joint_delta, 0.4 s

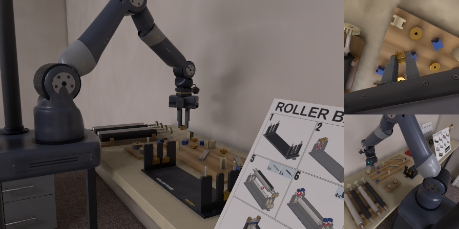R joints -8 48 81 0 51 -32, 548 74 80, 0 1 -100, 64 -77 -1, 16. Torso joints 497. Base. Camera -94 -979 337, 48 86 -17, 87 -49 0

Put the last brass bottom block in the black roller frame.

R568397551496554494492 B500500500
